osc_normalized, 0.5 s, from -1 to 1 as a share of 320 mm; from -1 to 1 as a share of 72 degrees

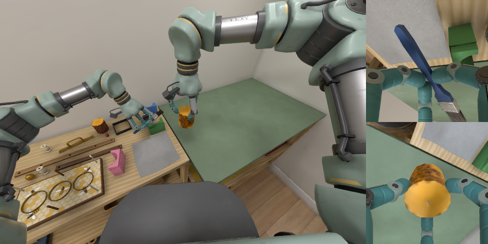R 457 -39 251, 0 0 -100, 94 33 0, 56, tips 0 -33 146, 29 18 146, -35 20 146. L 522 146 118, -7 -40 -92, 80 53 -29, 8, tips 0 15 131, 7 -7 131, -7 -7 131. Base. Head -4 45. Camera 108 -4 547, 70 -5 -71, -6 -100 0

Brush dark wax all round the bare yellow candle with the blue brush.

[0.000, 0.000, 0.000, 0.000, 0.000, 0.000, 0.42, 0.000, 0.000, 0.000, 0.000, 0.000, 0.000, 0.000, 0.000, 0.000, -0.095, -0.123, 0.090, -0.186, -0.218, -0.414, 1.00, 0.000, 0.000, 0.000, 0.000, 0.000, 0.000, 0.000, 0.000, 0.000, 0.000, 0.000, 0.000, 0.000, 0.000]
